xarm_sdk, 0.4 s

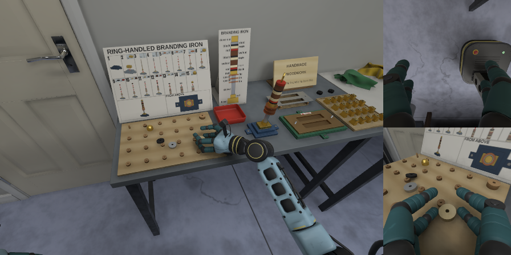R 555 -143 817, 72 61 -34, 64 -76 0, 27, tips 19 -22 131, 19 22 131, -19 25 131, -19 -23 131. L 251 370 788, 0 0 -100, 0 -100 0, 112, tips 19 66 131, 19 -66 131, -19 -66 131, -19 66 131. Base. Head -12 45. Camera 131 -16 1302, 69 -15 -71, -21 -98 0
right.set_servo_cartesian([555.1, -142.6, 817.0, -179.8, -70.2, 40.0])
right.set_gripper_position(209)
right.move_thumb(18.6, -21.8, 131.2)
right.move_index(18.6, 21.8, 131.0)
right.move_middle(-18.6, 24.8, 131.5)
right.move_ring(-18.6, -22.8, 131.2)
left.set_servo_cartesian([250.5, 369.8, 788.4, 179.9, 0.1, 0.0])
left.set_gripper_position(850)
left.move_thumb(18.6, 66.1, 131.0)
left.move_index(18.6, -66.1, 131.0)
left.move_middle(-18.6, -66.1, 131.0)
left.move_ring(-18.6, 66.1, 131.0)
base.move(0.0, 0.0, 0.0)
head.move(-11.9, 44.9)

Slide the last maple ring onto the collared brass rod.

right.set_servo_cartesian([555.2, -141.7, 825.6, -179.8, -70.2, 40.5])
right.set_gripper_position(0)
right.move_thumb(18.6, -13.9, 129.0)
right.move_index(18.6, 10.6, 127.6)
right.move_middle(-18.6, 11.1, 127.6)
right.move_ring(-18.6, -11.0, 127.5)
left.set_servo_cartesian([250.7, 369.9, 788.4, 179.9, 0.1, 0.0])
